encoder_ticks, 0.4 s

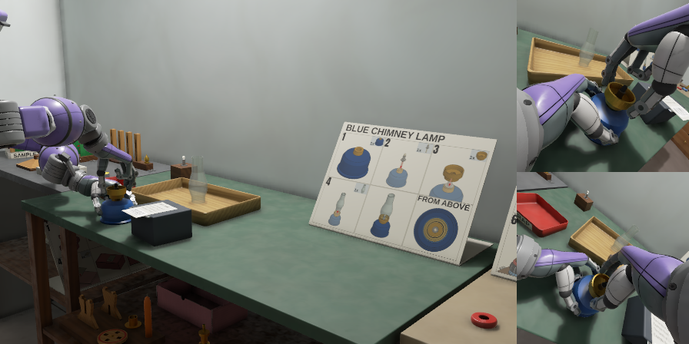R joints 148 49 -108 115 -102 53 -137, 544 -103 90, 0 0 -100, 87 49 0, 57, tips 15 11 125, 24 82 126, 7 83 126, -10 40 65. L joints 109 29 -95 119 8 -63 149, 543 -97 30, 27 -79 -55, -95 -33 0, 79, tips 15 1 124, 24 -92 126, 6 -93 125, -10 -43 56. Torso joints 273. Base. Camera 484 -1656 482, 28 93 -22, 96 -29 0
3727,2603,815,3356,884,2654,491,57,15,11,125,24,82,126,7,83,126,-10,40,65,3288,2375,968,3396,2136,1329,3749,79,15,1,124,24,-92,126,6,-93,125,-10,-43,56,273,0,0,2048

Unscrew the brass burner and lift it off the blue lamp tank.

3728,2458,830,3366,761,2997,1132,57,15,11,125,23,82,126,7,83,126,-10,40,65,3288,2375,969,3396,2137,1329,3748,64,17,-36,122,22,-72,125,6,-77,124,-10,-43,56,273,0,0,2048
